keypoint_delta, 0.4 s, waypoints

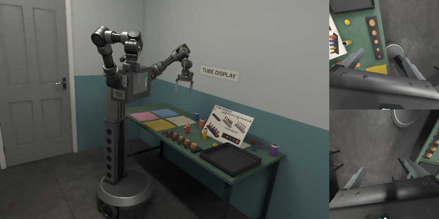R -180 265 1317, 0 100 0, 46 0 89, 110. L 178 377 1768, -5 98 -18, -97 -9 -24, 110. Base. Camera 1636, 2 30 95, 100 -7 0

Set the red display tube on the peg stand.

R500500500 L553577537565491421443511580 B500500500
